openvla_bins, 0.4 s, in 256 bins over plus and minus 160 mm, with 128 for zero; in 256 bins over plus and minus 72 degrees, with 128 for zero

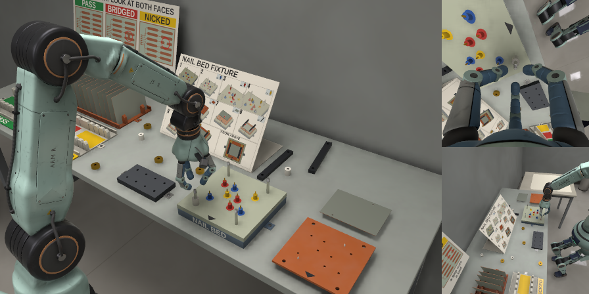R -73 90 1165, 5 82 57, -100 -1 9, 31, tips 0 -23 146, 21 12 146, -20 12 146. Base. Camera 853, -4 -83 -56

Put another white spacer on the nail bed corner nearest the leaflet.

128 128 128 128 128 128 56 128 128 128 128 128 128 128 128 128 144 144 125
